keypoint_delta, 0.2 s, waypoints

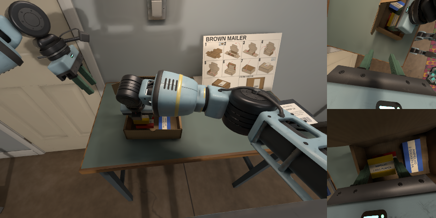R -93 443 371, 0 94 33, 100 -1 1, 64. L -254 288 379, 31 95 6, 20 -1 -98, 45. Base. Head -6 47. Camera 505, 0 73 68, 100 0 0

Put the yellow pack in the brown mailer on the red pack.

R502522503487500502512500502 L501500499499501501499500501 B500499500
